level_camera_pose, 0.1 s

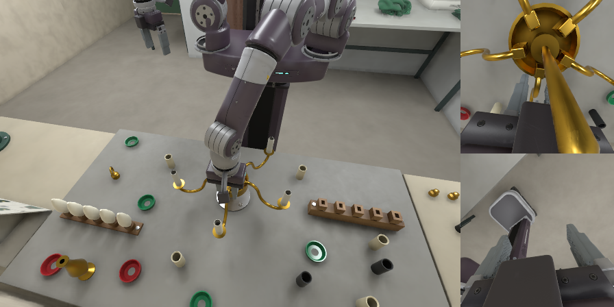R -287 345 834, 1 100 0, -77 1 63, 94. L -19 544 315, 1 100 1, 97 -1 -23, 30. Base. Camera 670, -2 76 65, 100 3 0
R428586458501600500423501563094 L495636329501600501597499477030 B500500500

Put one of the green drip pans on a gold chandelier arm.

L496632329501600501598499479030
